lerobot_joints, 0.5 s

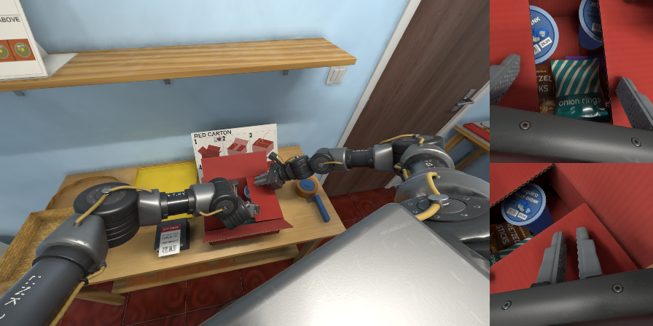R joints 44 64 -80 102 -15 -3 -120, 518 -310 171, 51 56 -66, 74 -67 0, 14. L joints 70 -17 -110 80 -52 -47 -39, 449 -194 163, 48 -32 -82, -57 -82 -1, 110. Torso joints 924. Base. Head -28 48. Camera 120 -37 818, 59 -31 -74, -47 -88 0
{"right_j1.pos": 43.7, "right_j2.pos": 64.2, "right_j3.pos": -80.2, "right_j4.pos": 101.6, "right_j5.pos": -14.6, "right_j6.pos": -3.1, "right_j7.pos": -120.2, "right_grip.pos": 13, "left_j1.pos": 69.7, "left_j2.pos": -17.4, "left_j3.pos": -110.2, "left_j4.pos": 80.0, "left_j5.pos": -51.5, "left_j6.pos": -46.9, "left_j7.pos": -38.7, "left_grip.pos": 100, "t1.pos": 923.8, "forward.pos": 0.0, "left.pos": 0.0, "turn_left.pos": 0.0, "pan.pos": -27.9, "tilt.pos": 47.9}

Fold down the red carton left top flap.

{"right_j1.pos": 47.7, "right_j2.pos": 66.0, "right_j3.pos": -78.7, "right_j4.pos": 106.3, "right_j5.pos": -20.6, "right_j6.pos": -8.5, "right_j7.pos": -113.6, "right_grip.pos": 13, "left_j1.pos": 69.4, "left_j2.pos": -17.2, "left_j3.pos": -110.1, "left_j4.pos": 79.9, "left_j5.pos": -50.7, "left_j6.pos": -46.8, "left_j7.pos": -39.4, "left_grip.pos": 100, "t1.pos": 923.4, "forward.pos": 0.0, "left.pos": 0.0, "turn_left.pos": 0.0, "pan.pos": -27.8, "tilt.pos": 47.9}
